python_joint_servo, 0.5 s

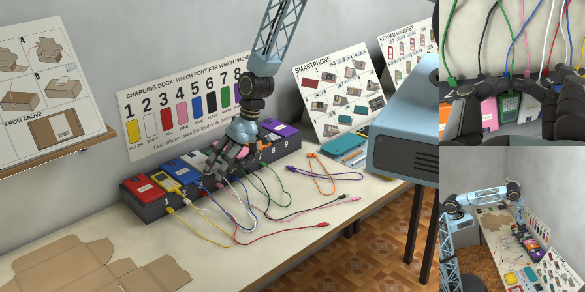R joints 39 71 19 98 -15 11 -88, 688 -193 74, 17 21 -96, 32 91 25, 0, tips 0 -12 158, 30 94 177, 0 7 161, -30 95 176. Torso joints 793. Base. Camera 17 808 822, 52 -71 -48, -83 -55 -8
arm.servo_j([0.675, 1.233, 0.337, 1.711, -0.254, 0.184, -1.542])
arm.gripper.move(0.000)
arm.move_thumb(0.000, -0.012, 0.158)
arm.move_index(0.030, 0.094, 0.177)
arm.move_middle(0.000, 0.007, 0.161)
arm.move_ring(-0.030, 0.095, 0.176)
torso.move(0.793)
base.move(0.000, 0.000, 0.000)

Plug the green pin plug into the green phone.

arm.servo_j([0.679, 1.218, 0.335, 1.739, -0.256, 0.172, -1.540])
arm.gripper.move(0.015)
arm.move_thumb(0.000, -0.020, 0.158)
arm.move_index(0.030, 0.124, 0.157)
arm.move_middle(0.000, 0.018, 0.159)
arm.move_ring(-0.030, 0.124, 0.157)
